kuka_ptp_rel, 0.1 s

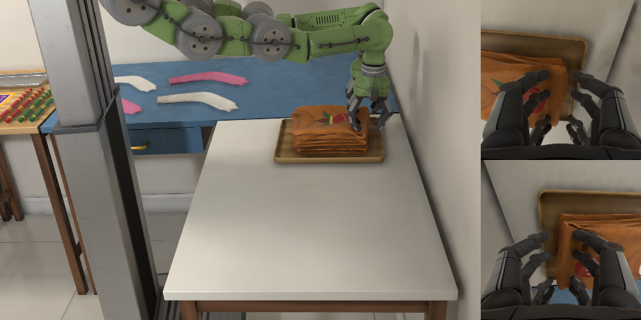R joints -23 50 14 22 150 107 -6, 621 48 862, -6 5 -100, -99 10 6, 35, tips 19 -25 146, 18 26 146, -18 26 146, -18 -26 146. L joints -3 32 32 30 143 119 -42, 633 157 864, -5 -4 -100, 99 -10 -5, 34, tips 19 25 146, 18 -25 147, -18 -26 146, -18 26 147. Torso joints 733. Base. Camera 346 -1391 1562, -5 88 -48, 100 1 -9

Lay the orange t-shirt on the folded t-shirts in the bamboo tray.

R: PTP_REL {A1 0.03, A2 -0.10, A3 0.20, A4 0.02, A5 -0.08, A6 0.17, A7 -0.10}
R: GRIP(38.8)
R: SET_thumb({thumb_x -0.5, thumb_y -3.5, thumb_z 0.0})
R: SET_index({index_x 0.0, index_y 2.7, index_z -0.1})
R: SET_middle({middle_x 0.0, middle_y 2.4, middle_z 0.1})
R: SET_ring({ring_x 0.0, ring_y -2.4, ring_z 0.1})
L: GRIP(38.1)
L: SET_thumb({thumb_x 0.0, thumb_y 4.0, thumb_z 0.0})
L: SET_index({index_x 0.0, index_y -2.5, index_z -0.1})
L: SET_middle({middle_x 0.0, middle_y -2.6, middle_z -0.1})
L: SET_ring({ring_x 0.0, ring_y 2.3, ring_z 0.0})
